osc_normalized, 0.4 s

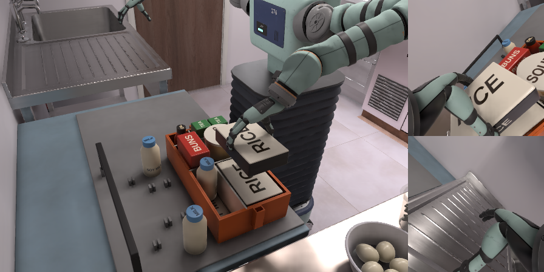R 461 -458 249, 0 1 -100, 100 -9 0, 81, tips 13 -22 96, 18 101 97, 3 101 98. L 429 434 206, 5 0 -100, -100 0 -5, 81, tips 13 17 100, 18 -95 100, 4 -95 102. Base. Camera 780 924 649, -34 -73 -59, -91 42 0

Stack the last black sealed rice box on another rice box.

[0.001, 0.002, 0.000, 0.000, 0.000, 0.000, -1.00, 0.000, 0.000, 0.000, 0.000, 0.000, 0.000, 0.000, 0.000, 0.000, -0.014, 0.033, -0.330, 0.000, 0.000, 0.000, -1.00, 0.000, 0.000, 0.000, 0.000, 0.000, 0.000, 0.000, 0.000, 0.000, 0.000, 0.000, 0.000]
